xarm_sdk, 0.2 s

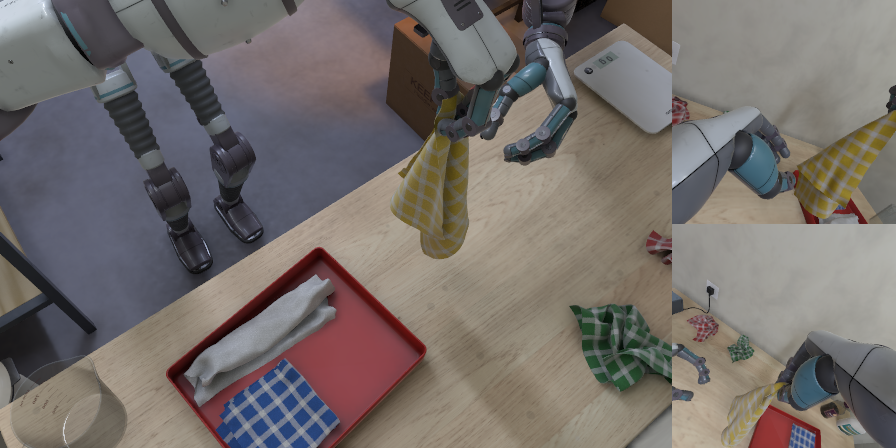R 786 130 1284, 0 0 -100, 100 9 0, 0, tips 19 51 153, 30 62 155, 5 64 155. L 764 293 1092, 6 -91 -41, -100 -7 0, 25, tips 22 -35 153, 30 -81 155, 6 -81 154. Base. Camera 1067 -233 1790, -41 29 -87, 58 81 0
right.set_servo_cartesian([786.1, 130.3, 1284.0, -179.8, -0.2, 95.2])
right.set_gripper_position(0)
right.move_thumb(19.2, 51.1, 153.0)
right.move_index(30.0, 62.1, 154.7)
right.move_middle(4.9, 63.9, 154.6)
left.set_servo_cartesian([764.0, 292.6, 1092.4, 179.6, -65.8, -85.5])
left.set_gripper_position(177)
left.move_thumb(21.6, -35.5, 153.3)
left.move_index(29.5, -80.7, 154.7)
left.move_middle(6.1, -80.6, 154.2)
base.move(0.0, 0.0, 0.0)

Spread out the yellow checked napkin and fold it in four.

right.move_thumb(25.5, 85.5, 136.9)
right.move_index(28.3, 38.3, 143.2)
right.move_middle(6.6, 52.1, 148.4)
left.move_thumb(21.6, -35.6, 153.3)
left.move_index(29.4, -80.9, 154.8)
